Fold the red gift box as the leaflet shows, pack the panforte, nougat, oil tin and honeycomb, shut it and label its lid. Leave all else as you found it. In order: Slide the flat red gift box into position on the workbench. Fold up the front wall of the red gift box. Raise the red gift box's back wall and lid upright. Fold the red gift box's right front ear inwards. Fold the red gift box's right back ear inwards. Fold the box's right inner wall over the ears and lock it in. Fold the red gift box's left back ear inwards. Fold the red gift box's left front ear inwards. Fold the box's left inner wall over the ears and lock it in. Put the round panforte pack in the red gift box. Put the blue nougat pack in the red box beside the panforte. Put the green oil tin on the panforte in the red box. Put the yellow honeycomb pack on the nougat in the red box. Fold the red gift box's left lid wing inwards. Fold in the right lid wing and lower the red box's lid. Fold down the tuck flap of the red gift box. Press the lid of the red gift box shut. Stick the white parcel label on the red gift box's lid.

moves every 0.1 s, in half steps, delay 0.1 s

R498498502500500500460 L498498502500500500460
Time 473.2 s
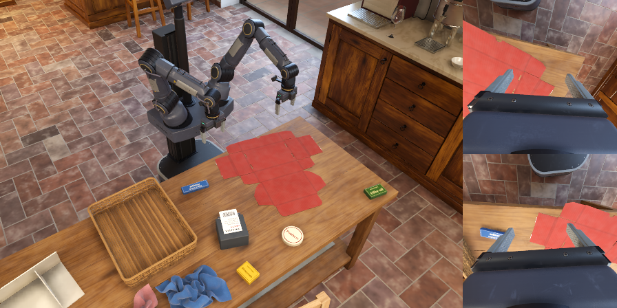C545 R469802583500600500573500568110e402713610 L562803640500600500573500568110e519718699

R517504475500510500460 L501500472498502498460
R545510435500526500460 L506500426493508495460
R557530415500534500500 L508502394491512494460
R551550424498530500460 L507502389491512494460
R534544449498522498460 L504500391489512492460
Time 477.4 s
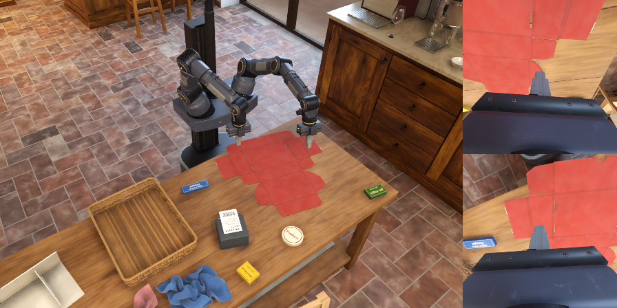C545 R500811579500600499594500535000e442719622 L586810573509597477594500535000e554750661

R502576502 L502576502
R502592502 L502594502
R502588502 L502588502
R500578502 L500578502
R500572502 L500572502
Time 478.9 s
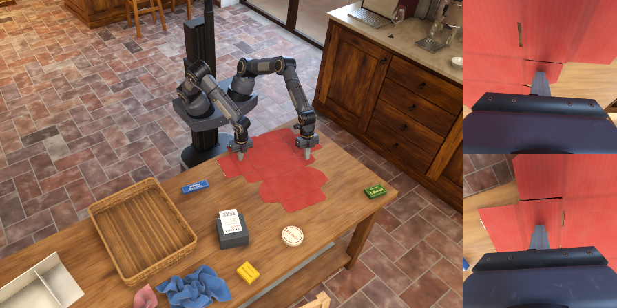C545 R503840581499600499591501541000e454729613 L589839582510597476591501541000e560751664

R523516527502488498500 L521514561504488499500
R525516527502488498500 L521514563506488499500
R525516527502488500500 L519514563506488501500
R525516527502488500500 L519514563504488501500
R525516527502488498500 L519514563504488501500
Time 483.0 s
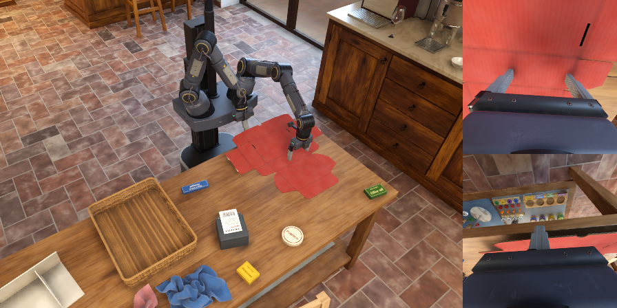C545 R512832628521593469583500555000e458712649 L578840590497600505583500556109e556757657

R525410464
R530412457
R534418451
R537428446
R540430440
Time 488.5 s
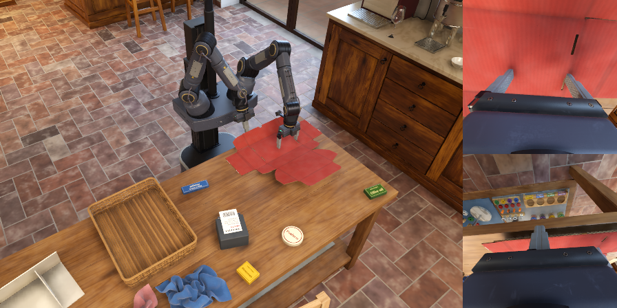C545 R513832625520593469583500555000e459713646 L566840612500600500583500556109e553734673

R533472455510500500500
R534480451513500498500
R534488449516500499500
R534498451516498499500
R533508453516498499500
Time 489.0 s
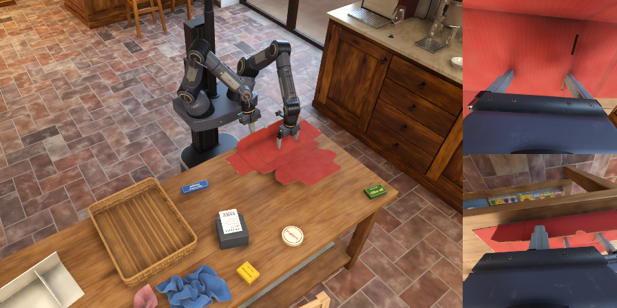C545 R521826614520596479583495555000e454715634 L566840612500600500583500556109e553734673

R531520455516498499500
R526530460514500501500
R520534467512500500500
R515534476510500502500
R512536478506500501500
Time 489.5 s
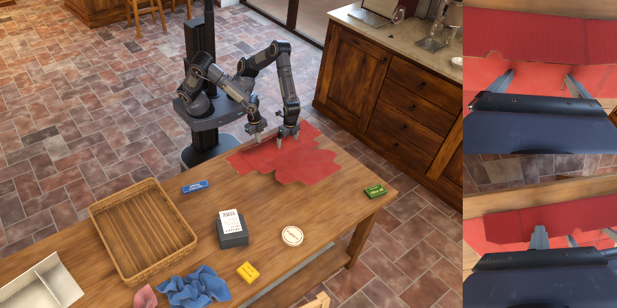C545 R528830605519598493583488555000e457724621 L566840612500600500583500556109e553734673

R512536480 L497508504
L499480504
R504528489 L509454506499500504500
L529436509493492507500
R496526501 L554440518490484512500
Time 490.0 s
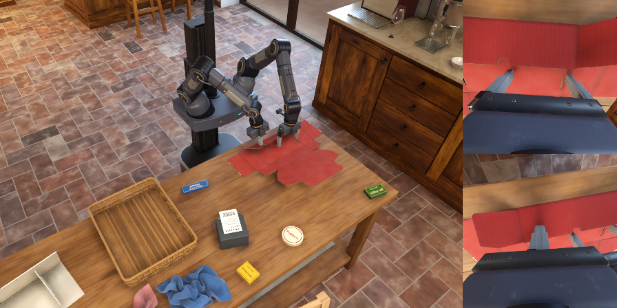C545 R530832601520598496582485555000e459726618 L567835612499600499583501556110e553732675

L575444522485478517500
L587452523483470523500
L590462519485460528500
L581474511490446533500
L566484504497428540500
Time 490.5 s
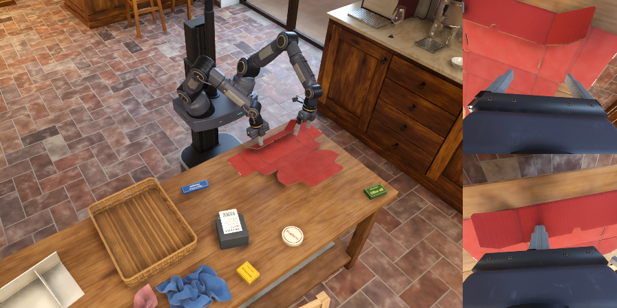C545 R530833601520598495582485555000e459726618 L587822618483597484564523573110e564731689

L559492501504416545500
L558496497505414548500
L558498493503414547500
L559500489503412549500
L552502481505414550461
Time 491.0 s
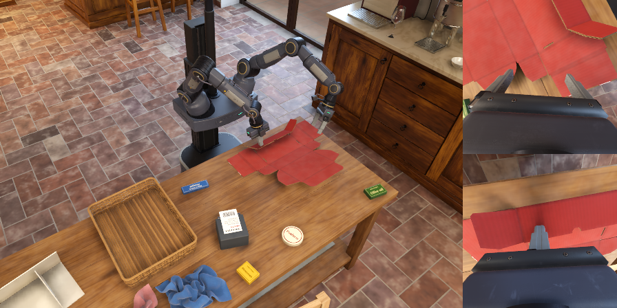C545 R530833601520598495582485555000e459726618 L603819617465588467494533594110e575740691

L546504474506418552500
L537506468508426556500
L531508463511434563500
L524508458512440567500
L519510451509440569500
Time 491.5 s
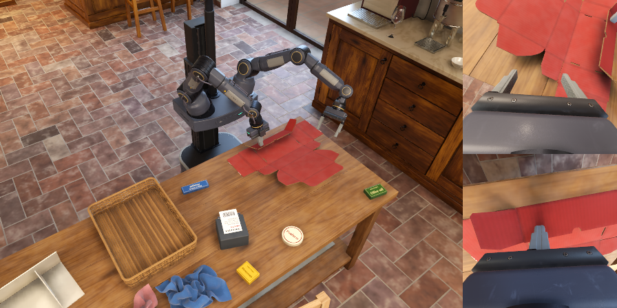C545 R530833601520598495583485555000e459726618 L617821610458569441417497556086e583753690

L518510448510440567500
L516510448510442567500
L517510444509440569500
L519512444511440569500
L516510458508454554500
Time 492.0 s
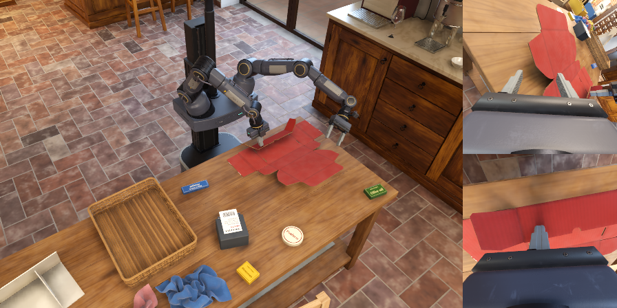C545 R530833601520598495583486555000e459726618 L622824596458547423421438505071e588769686

L508504481503478525500
hold
L498498502500500500500
hold
hold
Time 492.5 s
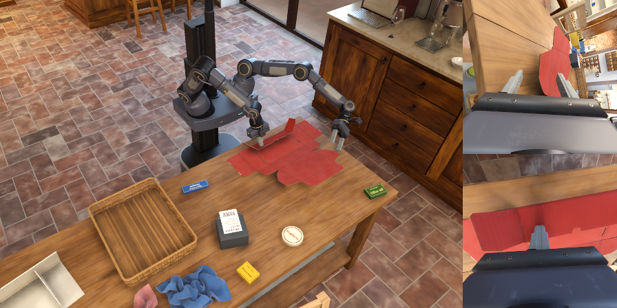C545 R530833601520598495583485555000e459726618 L624825590464541416440421487071e588772685

hold
L496498499
L494498499
hold
hold
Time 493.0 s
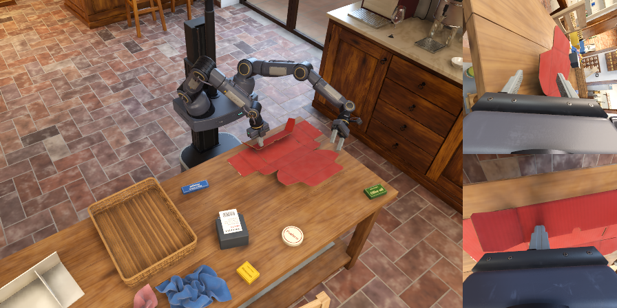C545 R530833601520598495583485555000e459726618 L624825590464541416440421488071e588772685

hold
hold
hold
hold
hold
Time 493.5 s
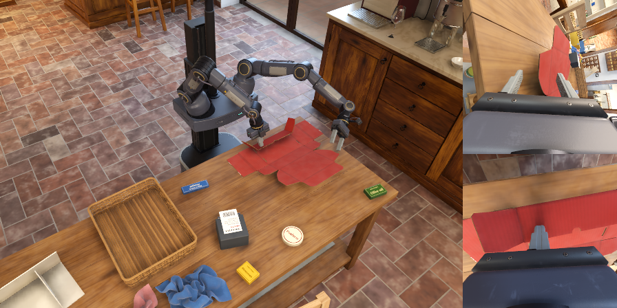C545 R531834601520598495582485555000e459727618 L624825590464541416440421488071e588772685

hold
hold
hold
hold
hold
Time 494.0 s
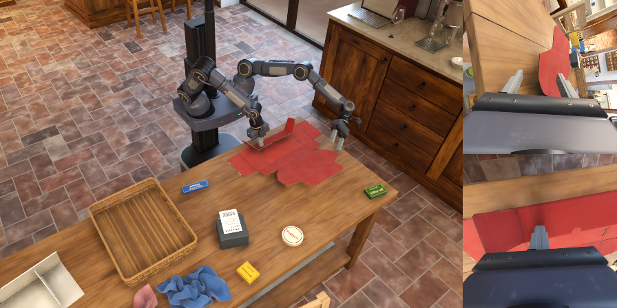C545 R530834601520598495582486555000e459727618 L624825590464541416440421488071e588771685

hold
hold
hold
hold
hold
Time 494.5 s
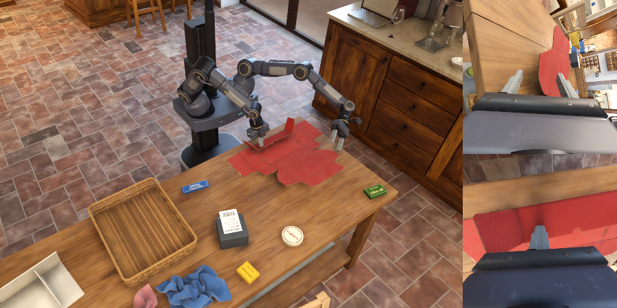C545 R530834601520598495582486555000e459727618 L624825590464541416440421488071e588771685

hold
hold
L484508489498494500500
L468516478498492498500
L460512474500494498500
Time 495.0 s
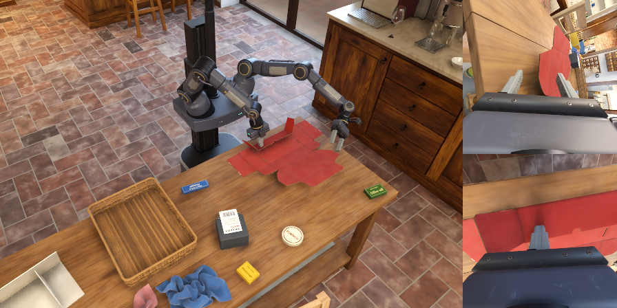C545 R530834601520598495583486555000e459727618 L623826589465540415440421487071e588770685

L460504474
L462498475
L462494477498500500500
L464482485490504498500
L466466498482508497500
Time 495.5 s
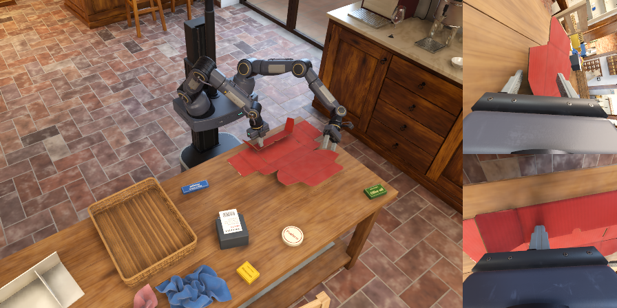C545 R530834601520598496583486555000e459727617 L614828583468540414440421485071e585765683

L470450511474512497500
L468442518468516496489
L467444522467518494500
L463450524467522492500
L461456525466526487500
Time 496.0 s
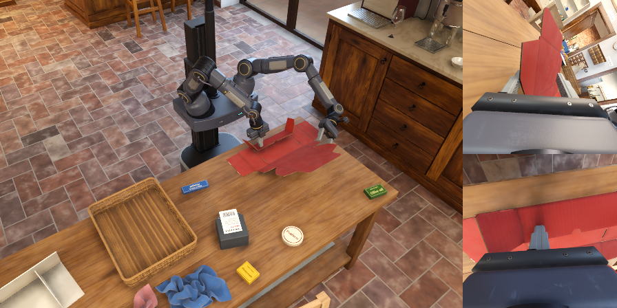C545 R530834601520598496583486555000e459727617 L605816585459520411437424512064e588762690

L458464529465530483485
L457470533465530481500
L457474535468530478500
L458480537468528474500
L460486539469526472484
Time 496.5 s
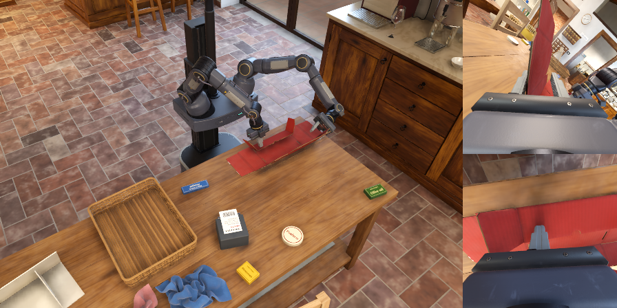C545 R530834601519598496583486554000e459727618 L595807593438502421434444550046e591765694

L464494540471524470500
L466496542472522466500
L468502541474520465500
R496510501 L470508539474518463484
L475518534480514464500
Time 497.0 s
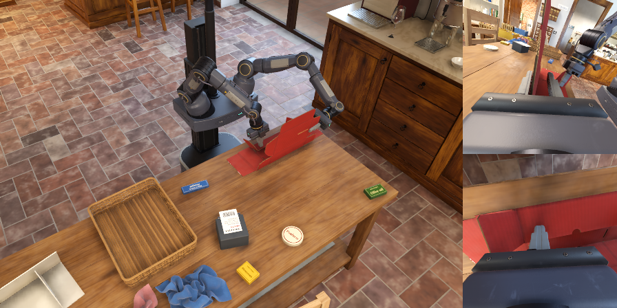C545 R530834602519598496583486555000e460727617 L586805604423503436436482575030e591763697

L481530525490512468500
L492550511504508470500
L501566494519502475500
L504574489524500478500
L506568489524500480485
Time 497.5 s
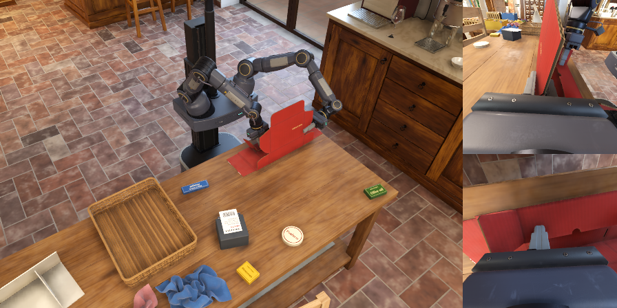C545 R530835602520598496583486555000e460727617 L583816608422524443442503581015e590760696

L506544491519500487500
L503514493
L501502494504498501500
L499498494
hold
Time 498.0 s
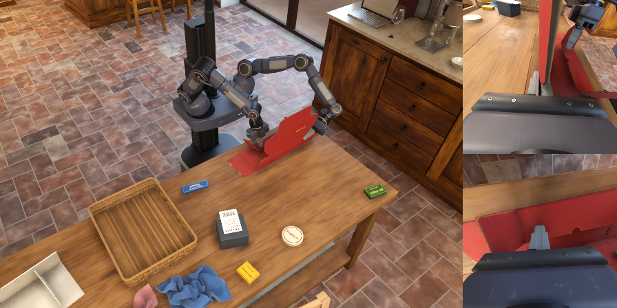C545 R530835601519598496583486555000e460727617 L584825606424538447442497581003e588762690

R495504503500498502500
R488480508492496500500
R476458518484494497500
R461466533484496499500
R451492546485500503500
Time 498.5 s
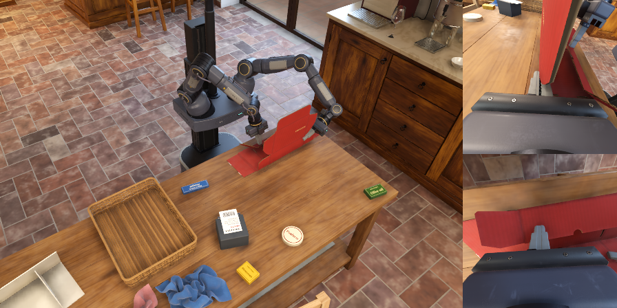C545 R529831603520598492581488557000e456723622 L584825605424538447441496581003e588762690

R444520548489500506500 L500498500
R441536546493500507500
R438538537495500505500
R436532525
R441518489503500496500
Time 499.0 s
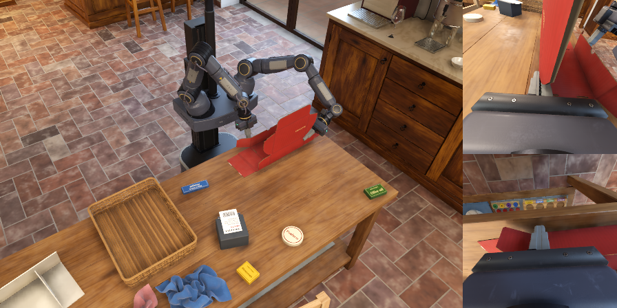C545 R513835615516597482581498559000e455716633 L584825605424538447441496581003e588762690

R445506455508500491500
R464498432510500490500
R487496426510500490500
R511494433516500489500
R526494438523498488500
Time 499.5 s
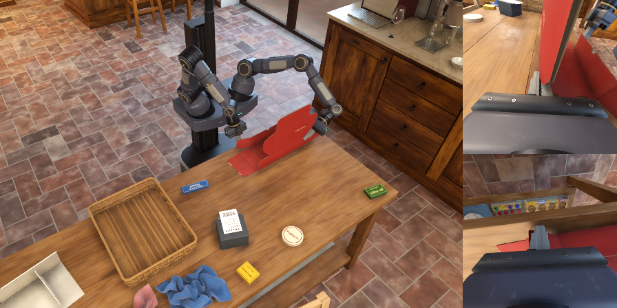C545 R502837605522597487581490558000e443718624 L584825605424538446441496581003e588762690

R540494449529496489500 L498498502
R552494463532494490500
R563494481527494495500
R567496498520494502500e540548459
R567496521511496504500e549534477
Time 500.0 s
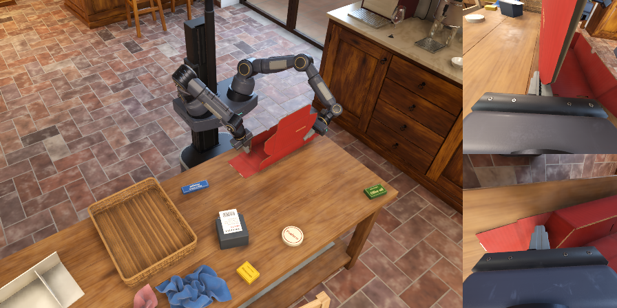C545 R514836591531594513577467555000e438732606 L585825605425538446440497580003e588762691

R561498534506498503500e550518493
R545500543
R530502546
R514500543500500500500
R506500544
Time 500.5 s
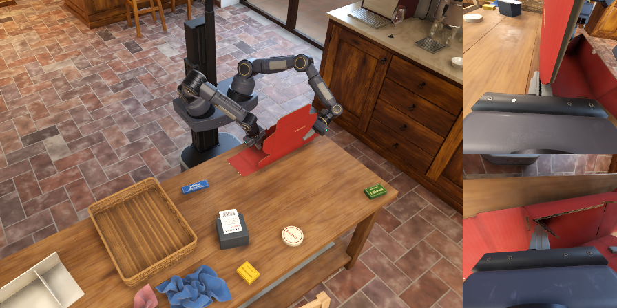C545 R528835598528594520576466555000e449735604 L585825605424538447441497581003e588762690

R498502542
R495502540
R495500526
hold
R498500502
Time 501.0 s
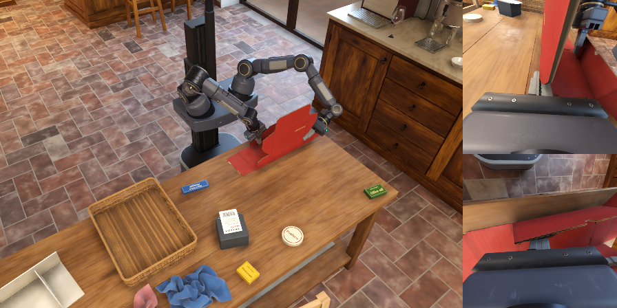C545 R529836610528594520576466555000e451733608 L584825605424538447442496581003e588762690

hold
hold
hold
L500498500
hold
L500498500
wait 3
R498494498
R499472475
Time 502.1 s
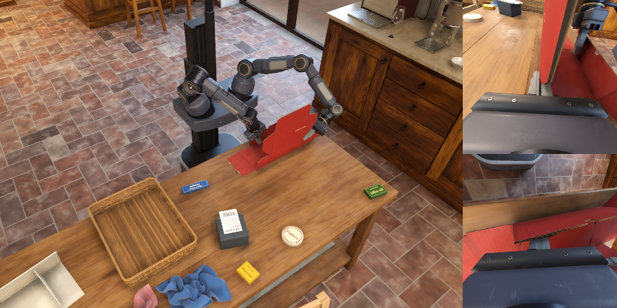C545 R529836610528594520576466555000e451733608 L585825605424538447442496581003e588763690

R499444451
R490420443
R476414443501500496500
R462442430502504480500
R452476410505510464500
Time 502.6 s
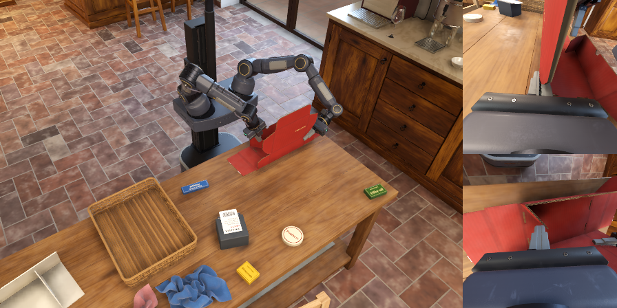C545 R527821598529594520576465555000e444730609 L585825605424538447441496581003e588763690

R449500395507514454500
R456512390507514450500
R472526387509514451500e417598433
R492538391511516453500e440620430
R516540403509514461500e475618438
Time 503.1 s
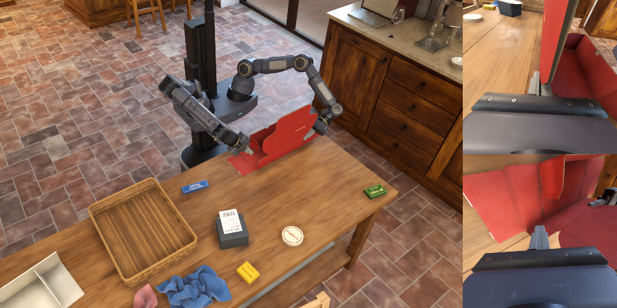C545 R516820573561576520563437545000e420743598 L585825605424538447441497581003e588763690

R541536424508512471500
R566526462505508483500
R579520492502504490500
R561512524
R527506542
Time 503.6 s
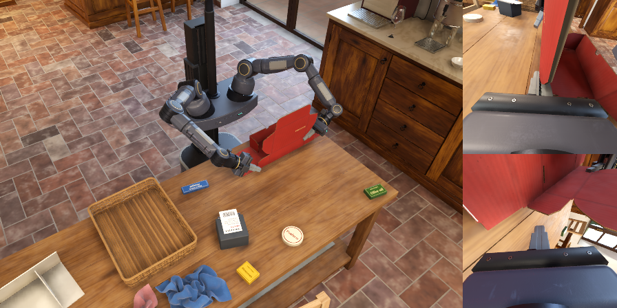C545 R528829553582554518546418534000e422766586 L584825605424538447441496581003e588762690

R486500550
R463498558
R461496566
R476496571500500500500
R498498575
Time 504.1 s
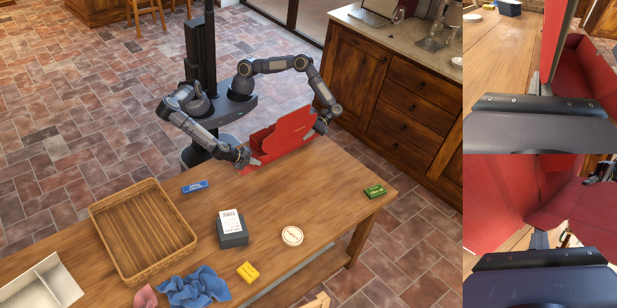C545 R526830567583554517546418534000e416762589 L584825605424538447442497581003e588763690

R519498573
R541498563
R557498545
R563498524
R560496507
